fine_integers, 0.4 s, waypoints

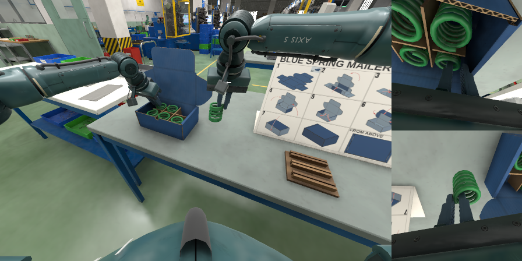R 510 -91 139, 27 -3 -96, 13 99 1, 10. L 645 176 73, 46 -20 -87, 42 91 2, 16. Base. Head 0 40. Camera 114 0 360, 76 0 -65, 0 -100 0
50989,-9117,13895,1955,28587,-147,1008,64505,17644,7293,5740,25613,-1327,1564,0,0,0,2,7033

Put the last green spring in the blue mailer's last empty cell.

54720,-2191,17389,4403,28303,-394,29,64401,17658,9544,5730,25597,-1346,2560,-2,-5,0,12,7030
